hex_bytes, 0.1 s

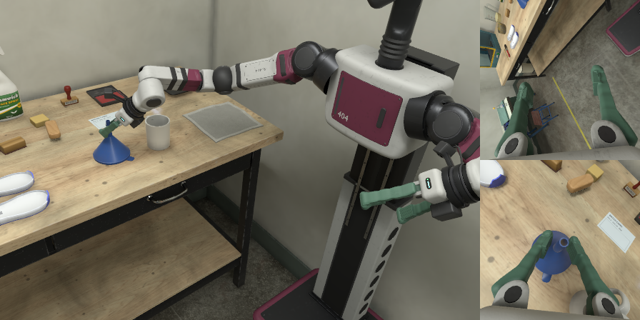R -356 696 1112, -70 70 16, 22 0 97, 27. L 299 484 566, -59 72 36, 81 51 29, 100. Camera 792, 4 57 82, 100 -7 0

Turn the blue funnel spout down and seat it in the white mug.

8177FB81F800800800BC2800800800800800800000
